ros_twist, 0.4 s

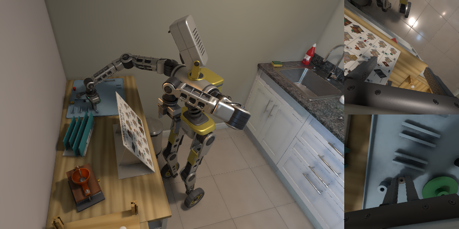R 494 -493 17, 0 0 -100, 8 -100 0, 18. L 364 173 344, 0 0 -100, 0 100 0, 110. Base. Camera 848 742 1047, -50 -56 -66, -79 61 8

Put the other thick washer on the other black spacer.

right_twist: {linear: {x: 0.000, y: 0.002, z: 0.162}, angular: {x: 0.00, y: 0.00, z: 0.00}}
right_gripper: {position: 0.000}
left_twist: {linear: {x: 0.000, y: 0.000, z: 0.000}, angular: {x: 0.00, y: 0.00, z: 0.00}}
left_gripper: {position: 0.110}
cmd_vel: {linear: {x: 0.000, y: 0.000}, angular: {z: 0.000}}
